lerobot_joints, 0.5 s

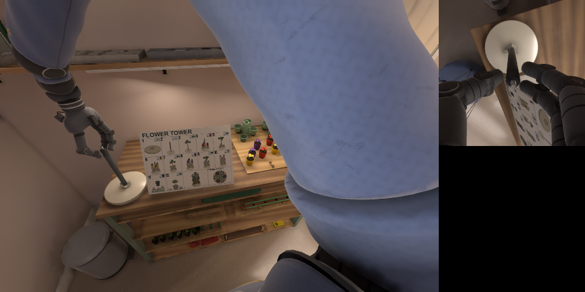R joints 143 -14 -145 93 -17 47 -124, 739 192 256, 1 -1 -100, 85 -53 1, 24, tips 0 -24 176, 15 23 178, -15 23 178. Torso joints 601. Base. Head -25 39. Camera 133 -36 647, 70 -33 -63, -42 -91 0
{"j1.pos": 142.8, "j2.pos": -14.3, "j3.pos": -144.9, "j4.pos": 93.4, "j5.pos": -16.8, "j6.pos": 46.6, "j7.pos": -124.4, "grip.pos": 16, "thumb_x.pos": 0.0, "thumb_y.pos": -23.9, "thumb_z.pos": 176.1, "index_x.pos": 15.2, "index_y.pos": 23.1, "index_z.pos": 177.8, "middle_x.pos": -15.2, "middle_y.pos": 22.8, "middle_z.pos": 178.3, "t1.pos": 600.7, "forward.pos": 0.0, "left.pos": 0.0, "turn_left.pos": 0.0, "pan.pos": -25.0, "tilt.pos": 39.1}

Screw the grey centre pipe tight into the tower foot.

{"j1.pos": 142.5, "j2.pos": -13.9, "j3.pos": -144.3, "j4.pos": 93.5, "j5.pos": -17.9, "j6.pos": 46.5, "j7.pos": -127.5, "grip.pos": 11, "thumb_x.pos": 0.0, "thumb_y.pos": -19.9, "thumb_z.pos": 177.1, "index_x.pos": 15.2, "index_y.pos": 18.6, "index_z.pos": 178.4, "middle_x.pos": -15.2, "middle_y.pos": 17.7, "middle_z.pos": 178.3, "t1.pos": 600.2, "forward.pos": -0.1, "left.pos": -0.1, "turn_left.pos": 0.0, "pan.pos": -24.9, "tilt.pos": 39.1}
